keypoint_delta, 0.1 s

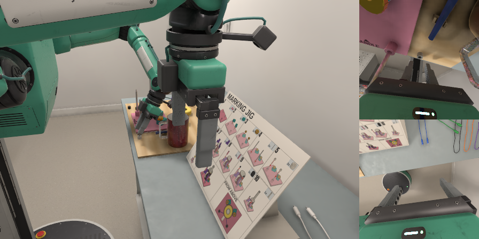R 19 195 341, 0 100 0, 27 0 -96, 110. L -156 522 961, -45 87 -21, 43 1 -90, 32. Base. Camera 579, 1 44 90, 100 -2 0

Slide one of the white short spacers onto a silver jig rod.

R500500500500501500500500500 L500507500 B500500500
